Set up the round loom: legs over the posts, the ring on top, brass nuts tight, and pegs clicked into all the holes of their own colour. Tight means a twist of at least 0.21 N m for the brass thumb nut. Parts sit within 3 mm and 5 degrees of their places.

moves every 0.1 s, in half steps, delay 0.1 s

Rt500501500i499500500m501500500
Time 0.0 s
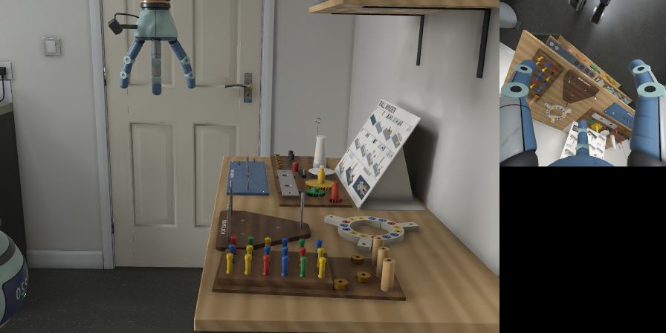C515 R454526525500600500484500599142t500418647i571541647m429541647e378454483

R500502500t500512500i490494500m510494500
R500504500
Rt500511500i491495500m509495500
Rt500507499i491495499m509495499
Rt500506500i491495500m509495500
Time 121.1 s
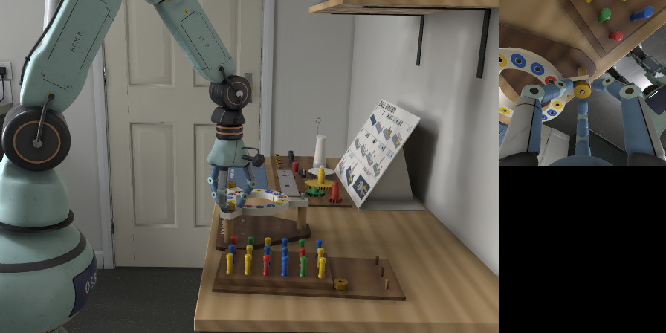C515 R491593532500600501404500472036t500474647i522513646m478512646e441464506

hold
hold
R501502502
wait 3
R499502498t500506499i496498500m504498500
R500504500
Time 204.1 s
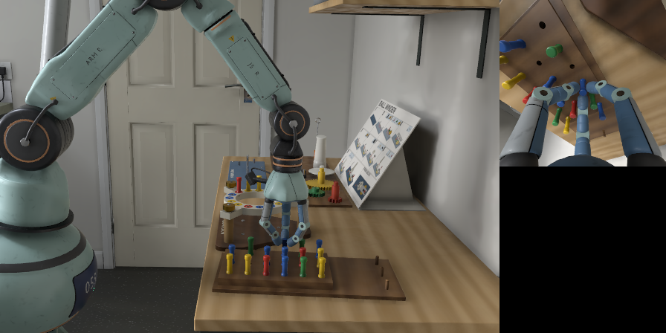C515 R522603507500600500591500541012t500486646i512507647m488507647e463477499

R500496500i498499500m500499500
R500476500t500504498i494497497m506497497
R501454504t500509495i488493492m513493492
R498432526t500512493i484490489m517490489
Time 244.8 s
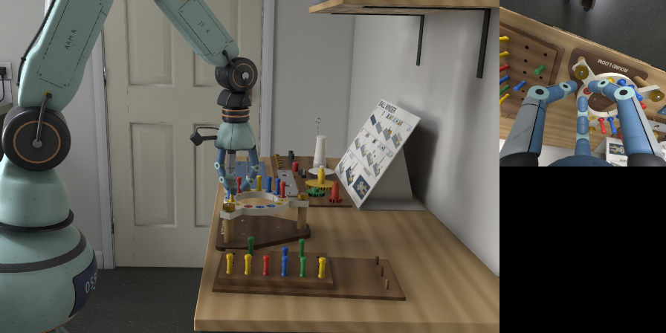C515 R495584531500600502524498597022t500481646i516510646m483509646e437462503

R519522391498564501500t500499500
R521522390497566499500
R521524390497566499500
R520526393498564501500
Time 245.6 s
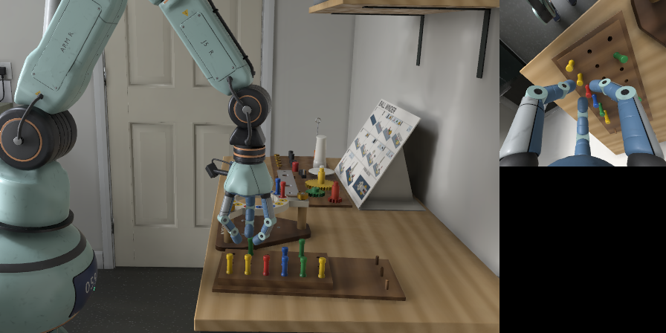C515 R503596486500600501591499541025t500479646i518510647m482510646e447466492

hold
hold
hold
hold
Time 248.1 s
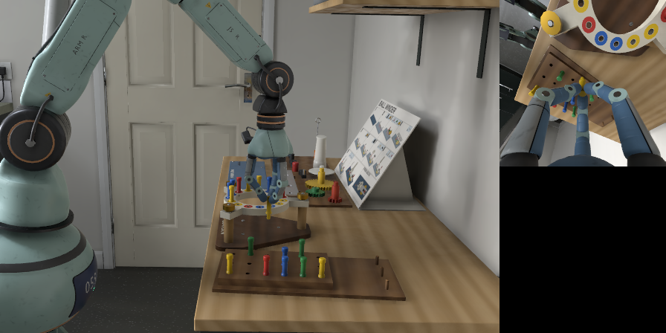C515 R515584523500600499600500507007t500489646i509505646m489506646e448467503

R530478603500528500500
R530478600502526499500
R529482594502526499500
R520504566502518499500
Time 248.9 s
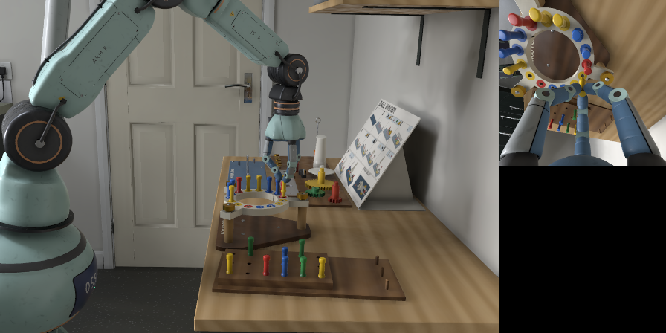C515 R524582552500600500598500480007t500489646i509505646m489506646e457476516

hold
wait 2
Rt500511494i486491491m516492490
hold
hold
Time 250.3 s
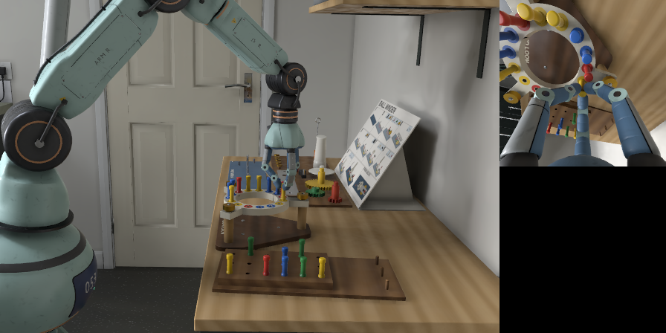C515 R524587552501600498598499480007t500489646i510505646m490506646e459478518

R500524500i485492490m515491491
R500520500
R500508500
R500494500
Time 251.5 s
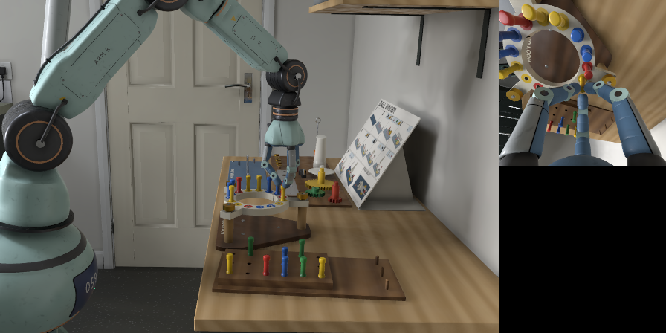C515 R523584552501600498598499480009t500487646i510505646m489507646e458477517

R466494419t500494501i506504501m495503501
R459512402t500495501i505503501m496502501
R456518402501500502500
R455520400i502501500m498501500
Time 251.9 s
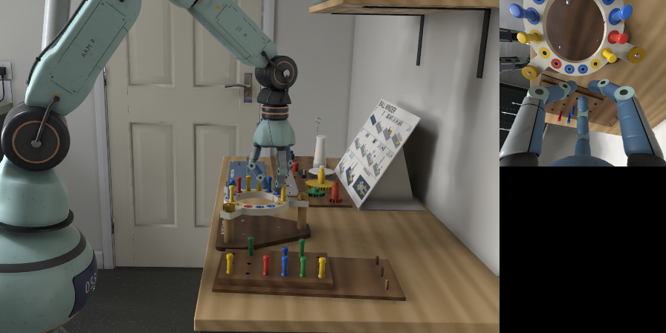C515 R516583535501600499598499480022t500481646i517509646m484510646e451470509

R455520400i501501500
R457522399
R458522401500500500500
R456520402
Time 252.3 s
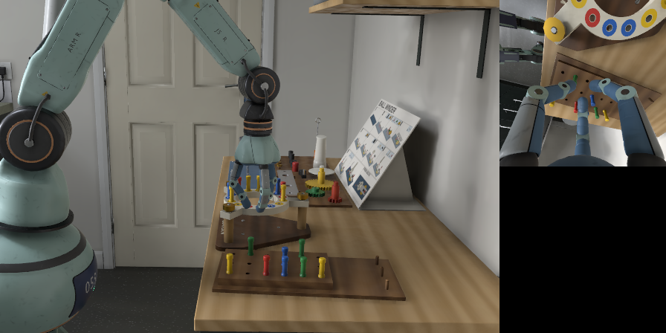C515 R506588513501600500598499480025t500480647i518510646m482510646e445465501

R456520402
R459524405499500503500
R463528412
R477536443
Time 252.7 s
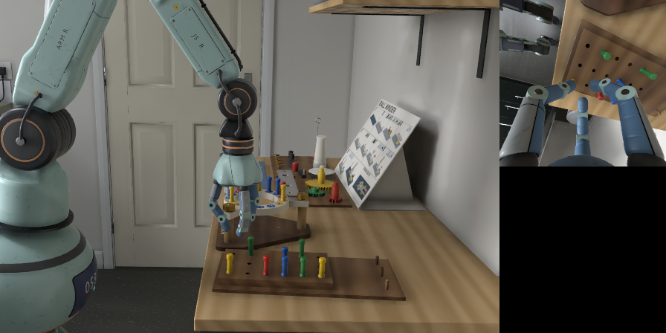C515 R496593491500600501598500480025t500480647i518510646m482510646e441463494

R490540478
R497528495
hold
R500500500
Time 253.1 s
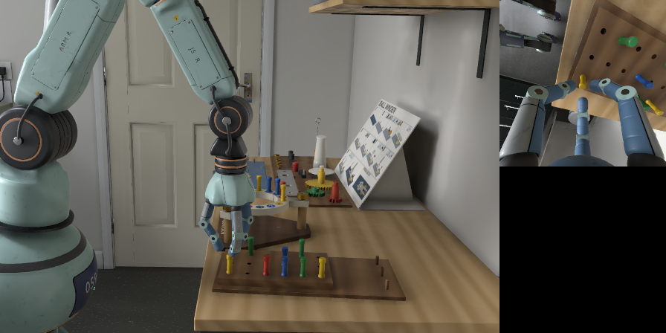C515 R494599486500600500598500480025t500480647i518510646m482510646e445465492

hold
hold
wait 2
R500516500t500505500i496498500m504498500
R501530502502498499500
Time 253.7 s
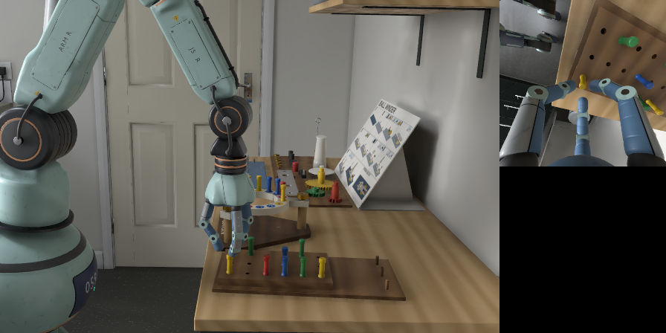C515 R494599486500600500598500480025t500480647i518510646m482510646e445465492

R501524502t500505500i496498500m504498500
Rt500505500i496498500m504497500
Rt500505500i496498500m504498500
Rt500505500i496497500m504497500
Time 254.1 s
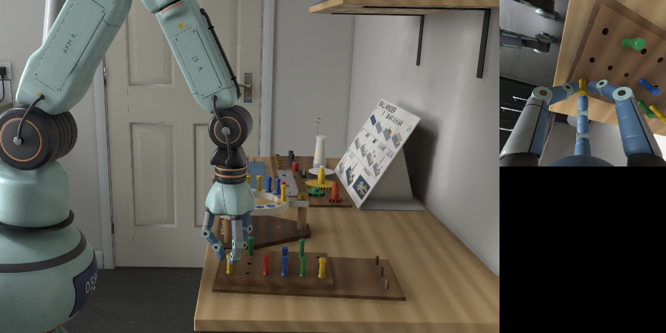C515 R494604486500600501598500481015t500485647i514508647m486508646e448467491

Rt500505500i496497500m504497500
R500496500t500502499i499499499m502499499
R501476502t500506496i493496495m508496495
R499454510t500511493i487492491m514492491
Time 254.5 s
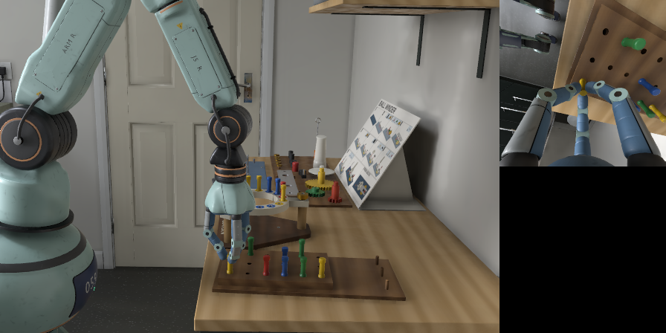C515 R494603486500600501598500481010t500489648i511507647m488507648e448467491

R500444543t500513492i483491489m516490489
R503444580t500512493i484491490
R506446599t500512494i485492491
R504450603
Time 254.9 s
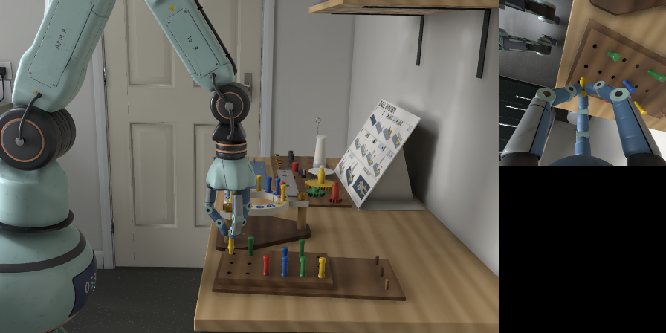C515 R494592496501600500598500481007t500490646i510506646m489506646e439462495

R502454602500498500500m515491491
R505452605
R504454603
R504458603
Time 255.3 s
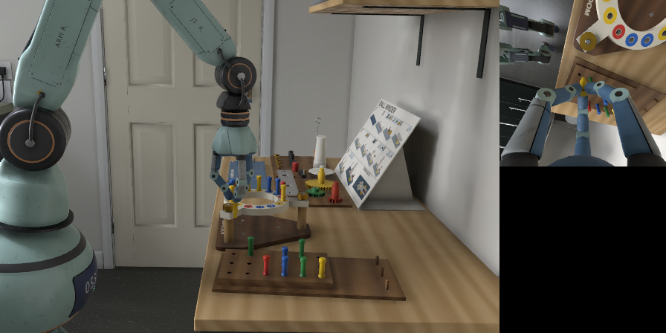C515 R495581518501600499598499482007t500490646i510506646m489506646e433460500

R504478600
R503504592501498502500
R503528558
R501542523503500501500
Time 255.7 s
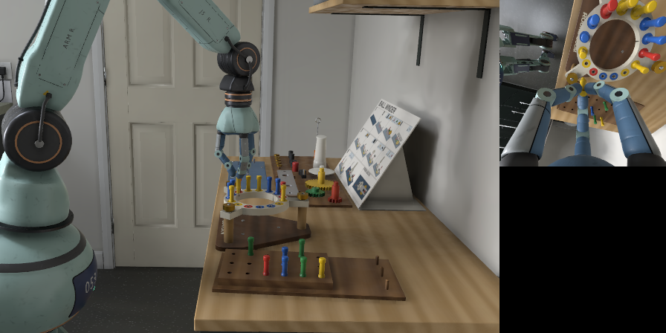C515 R496576540500600499598500483007t500490646i510506646m489506646e436461505

R499530503
hold
R500500500
hold
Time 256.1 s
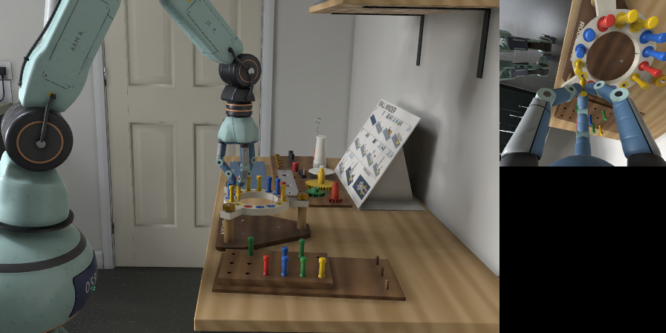C515 R496582543500600500598500483007t500490646i510506646m489506646e440463508

hold
hold
hold
R498508501
R498516501499500498500
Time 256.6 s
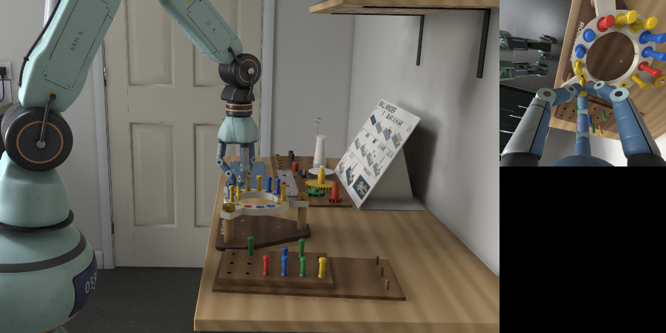C515 R496582543500600500598500483007t500490646i510506646m489506646e440463508

R498520501
R498520501
R500522500
R499526498
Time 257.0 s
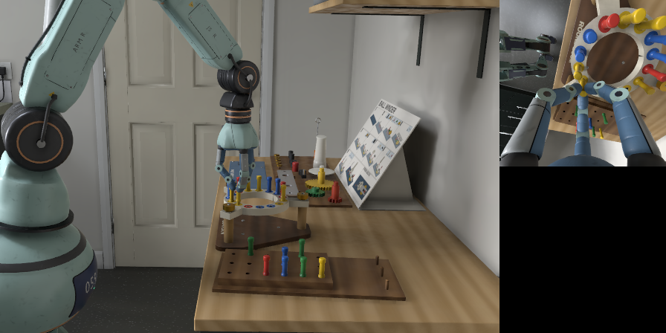C515 R496586543501600500598499483007t500490646i510506646m489506646e441464509

R500528500
R500530500
R500524500
R500520500
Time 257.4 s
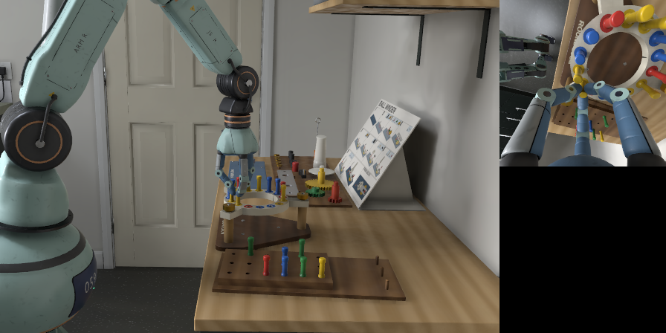C515 R496588543501600500598499483007t500490646i510506645m489506645e443465510

R500506500
R500494500
R500494500
hold
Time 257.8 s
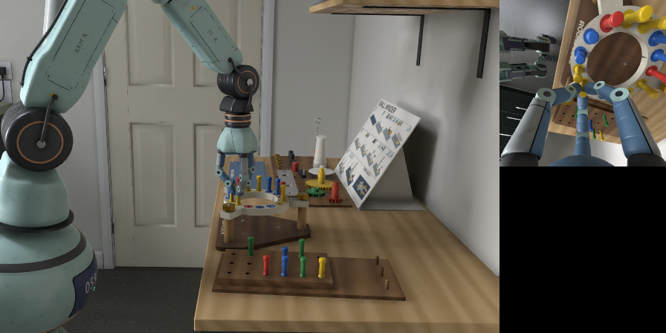C515 R496588543501600500598499483007t500490646i510506645m489506646e442465510

hold
R500496500t500506497i492495496m508495496
R500490500t500500499i499500500m501500500
R502472496t500498500i502501500m498501500
R507456488500502500500t500496500i503502500m497502500
R528470460500508500500t500491500i507504500m494504500
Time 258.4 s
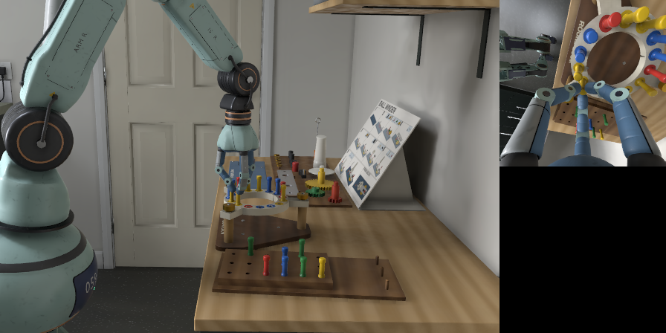C515 R496585543501600500598499483009t500489646i511506646m488507647e441464509

R552496430500512500500m495503500
R565512414500514500500t500494500m496502500
R567518410500516500500
R566520411500516500500
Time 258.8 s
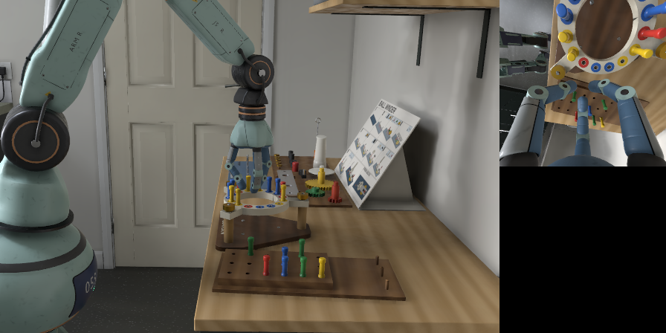C515 R506582530501600500597500475023t500480646i517510646m483510646e443464504

R564522412498516501500
R564522412497516499500
R564522412499516498500i500500501
R564520412499516498500
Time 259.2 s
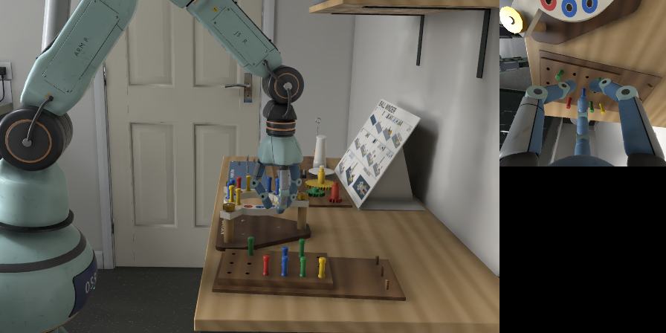C515 R520587510500600500593500463025t500479646i518510646m482510646e453470500

R564520412499516498500
R563524415500516500500
R558528421500514500500
R538538449499508498500
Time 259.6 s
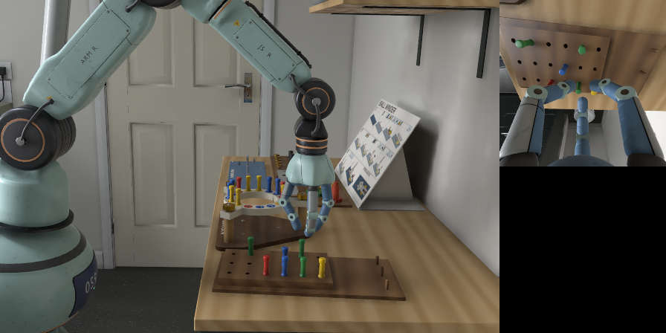C515 R534592491500600501588501452025t500479646i518510647m482510646e464478493

R516542480
R502528496
hold
hold
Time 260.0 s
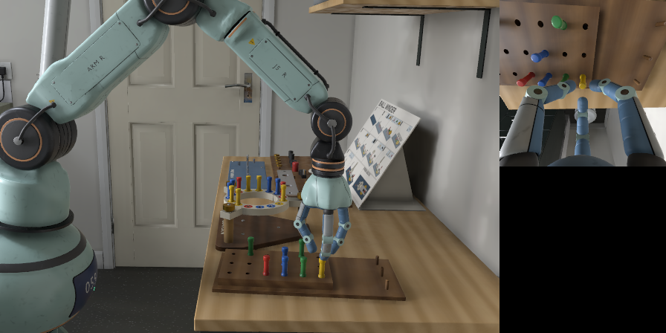C515 R539599484500600501586500449025t500479646i518510647m482510646e470484489

R500498500500502500500
hold
hold
hold
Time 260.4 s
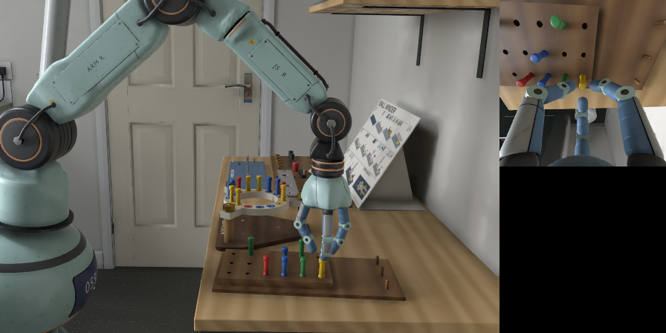C515 R539599483500600501586500448025t500479646i518510647m482510646e470484489

R499510503t500504500i495497500m504498500
R499520503
R500522500498500501500t500504500m504498500
R500518500t500505500i495497499m504498500
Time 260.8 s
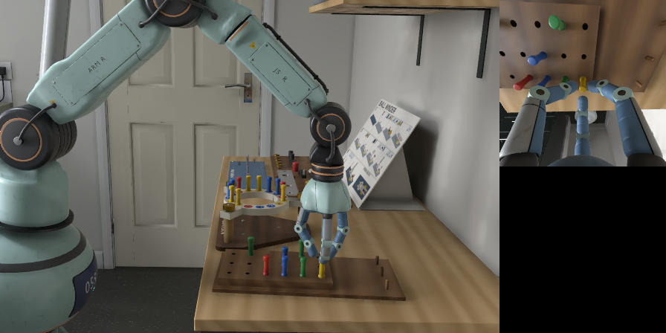C515 R539602484500600500586500448018t500483646i514508647m485509647e470485489

R500510500i495497499m504498500
Rt500504500i495497500m504498500
R500500500t500505500i496498500m504497500
R500496500t500502499i497498498m503498498
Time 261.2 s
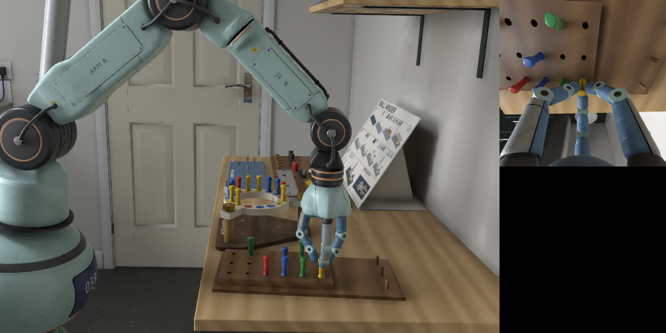C515 R539604484500600500586500448010t500486647i510506647m488507647e472486489

R500478500t500507496i491495494m510494494
R499458506t500511493i485491489m516491489
R492444527t500512493i484491490m516491490
R483440554i485492490
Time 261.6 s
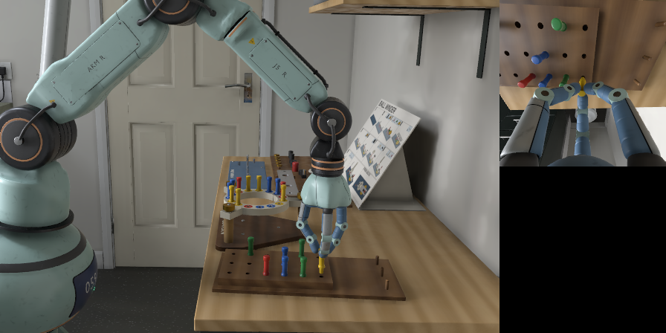C515 R539597485500600500585500448007t500488646i509505646m489506646e469484490

R477452578500502500500
R471468591
R470476596501502502500
R470478596501504502500
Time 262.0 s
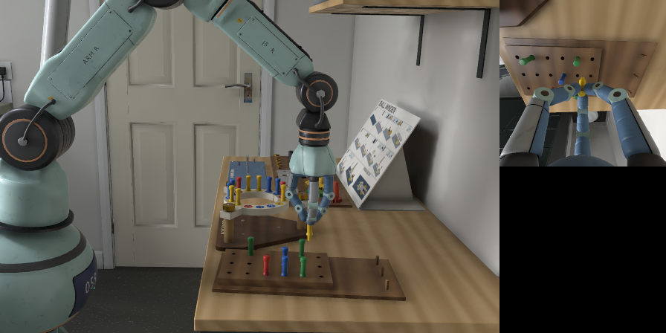C515 R533588502500600500585500447007t500488646i509505646m489506646e462477496

R471478598
R470478596502502499500
R470476596502502499500
R471478594501502502500
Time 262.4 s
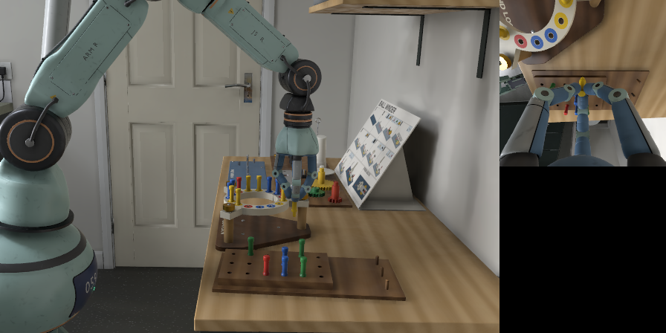C515 R527583524501600500584499445007t500488646i509505646m489506646e457473504

R474478594501502502500
R474484587
R482504560502502499500
R491522530
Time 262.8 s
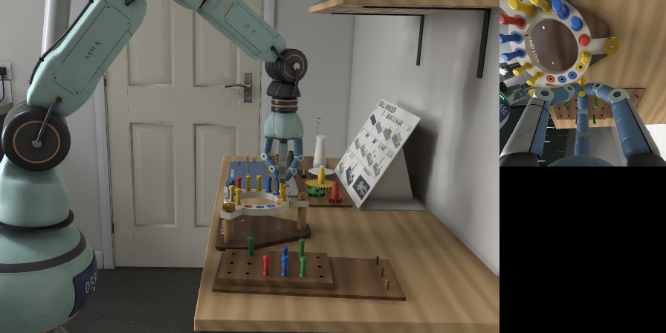C515 R521579543500600500583500444007t500488646i509505646m489506646e454472511

R498520511
hold
hold
hold
hold
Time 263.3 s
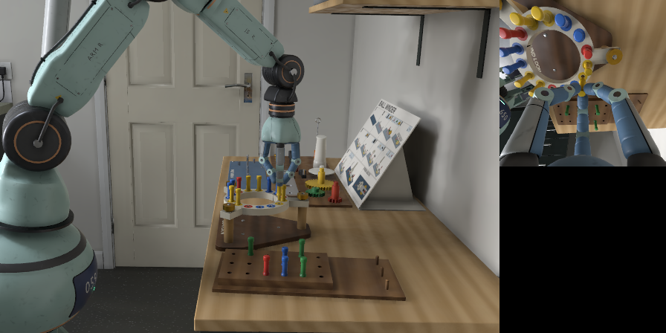C515 R521582546500600500583500444007t500488646i509505646m489506646e455473513

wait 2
R503508501498500504500
R503514501496500505500
R503518501
R501520502
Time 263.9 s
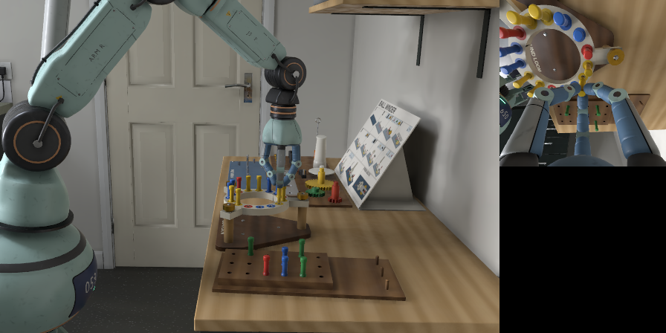C515 R521584546498600499583501444007t500488646i509505646m489506646e456474514

R500522500
R500524500
R500528500
R498532501i487491492
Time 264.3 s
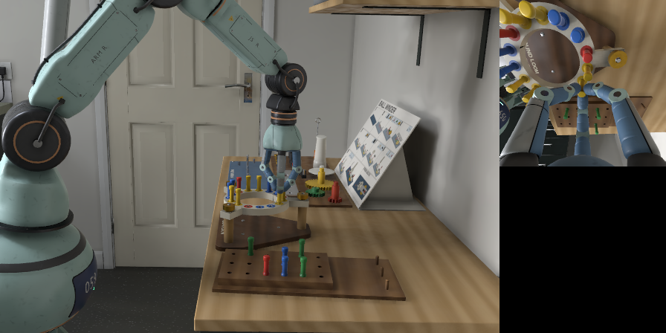C515 R521587546498600499583501444007t500488645i509505645m489506646e458476514

R500528500i486492491
R499520498
R500506500
R500494500
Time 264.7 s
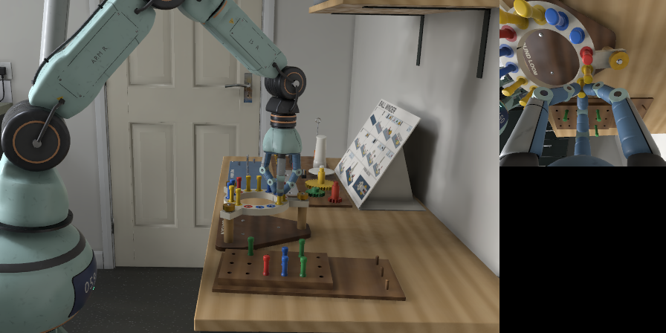C515 R521588546499600499583500444007t500488645i509505645m490506645e458476515

R500494500
hold
R500496500
hold
Rt500509496i489494494m511493493
R500494500t500503499i496498498m504498498
R499490498t500499500i501501500m499501500
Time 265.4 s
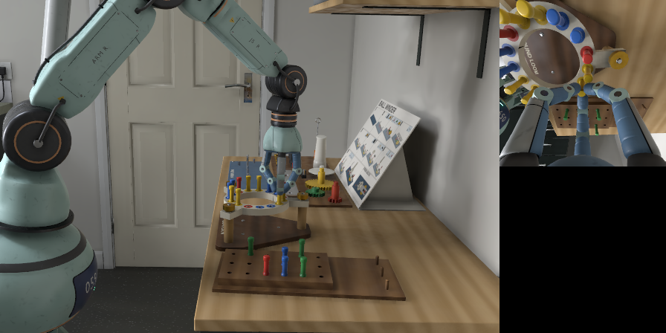C515 R521588546498600499583501444007t500488646i509505645m489506646e458476514

R498474494t500497500i503502500m497502500
R496460483t500495499i504502499m496502499
R492478448t500494500i507504500m494503500
R489506411500498500500i506503501m495503501
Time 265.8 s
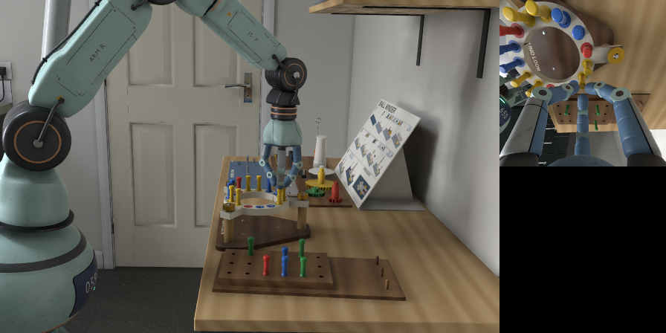C515 R521583544498600499583501444013t500485646i511507645m487508646e456474513

R485520395t500497501
R484520393500498500500i502502501
R484522393500496500500
R483524391
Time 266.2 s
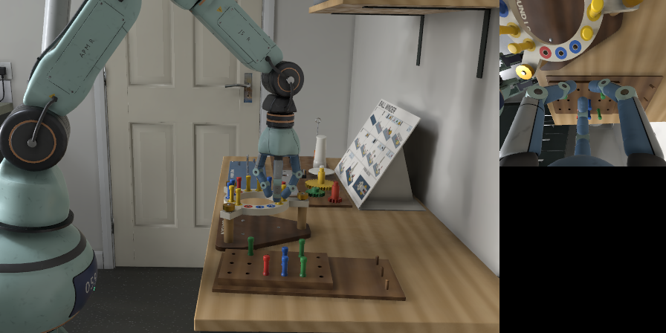C515 R518585523499600499583501445024t500480646i517510646m483510646e452470504

R484522393499498498500
R485522395501498497500i501500500
R485526395
R486530403500498500500
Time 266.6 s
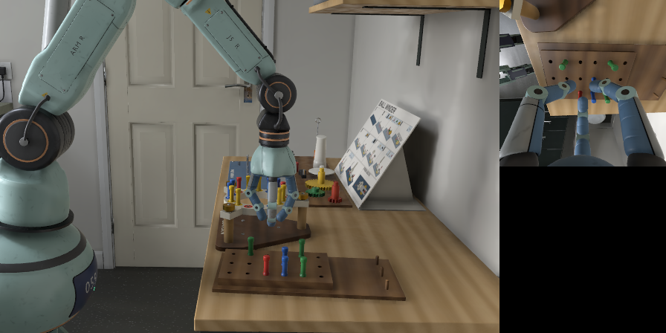C515 R514590499500600500585500447025t500480646i517510646m483510646e451468496

R491536439
R498540475
R499528496
hold
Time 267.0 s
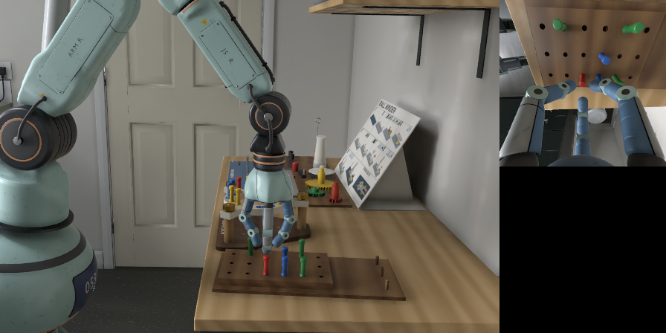C515 R512598485500600501585501448025t500479646i518510646m483510646e454471491

hold
hold
hold
hold
hold
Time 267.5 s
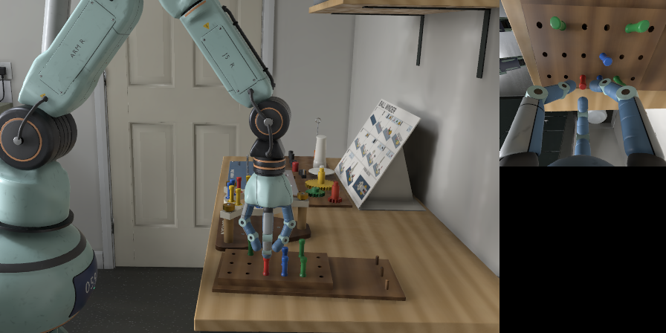C515 R512599485500600500585500448025t500479646i518510646m483510646e455471491

R500516500t500505500i496498500m504497500
R500530500499498498500
R500524500t500505500
R500508500500500500500t500505500i496498500m504498500
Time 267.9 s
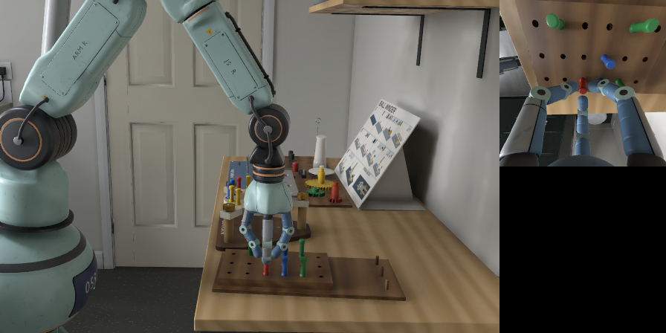C515 R512603485500600500586500448018t500484647i515509646m485508647e457473491

Rt500505500i496498500m504498500
Rt500505500i496498500m504498500
Rt500505500i496497500m505497500
R500496500t500502499i497498499m503498498
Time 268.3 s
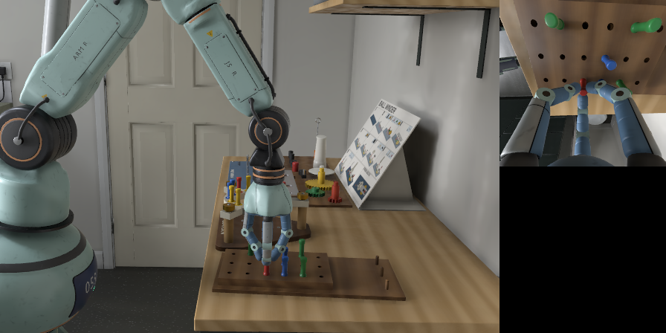C515 R512604485500600500585500448010t500488647i512507647m488507647e458473491

R499476503t500506496i491495495m509494494
R498452508500498500500t500511493i485491490m515491490
R493440536500486500500t500513493i484491490m516491490
R488440568500472500500
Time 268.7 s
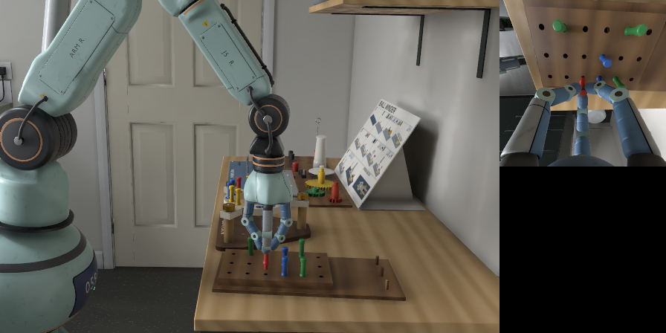C515 R512596487500600500586500450007t500489646i511506646m490505646e454470491

R485450589500464500500t500512494
R483462598500462500500
R481468599501462502500
R482468596501462502500
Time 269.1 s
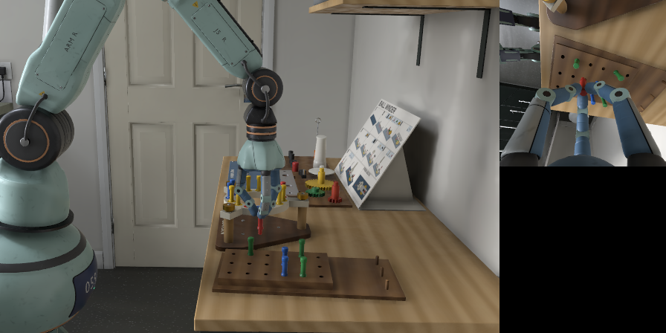C515 R509587504501600500596499471007t500490646i511506646m490506646e445465497

R483466598501462502500
R481468599501460502500
R481472599503462501500
R484480592503464501500
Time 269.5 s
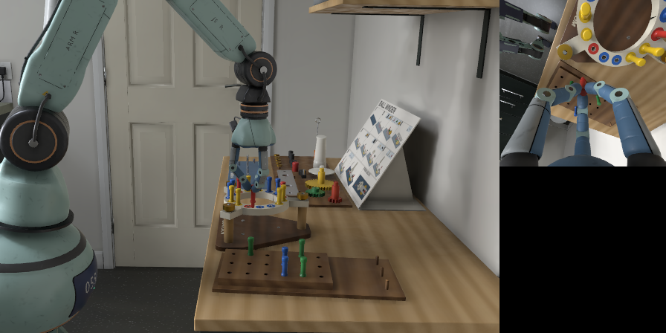C515 R504579528500600499600500504007t500490646i511506646m490506646e441463503

R490508562500476500500
R494532530500488500500
R499526510
R500508500
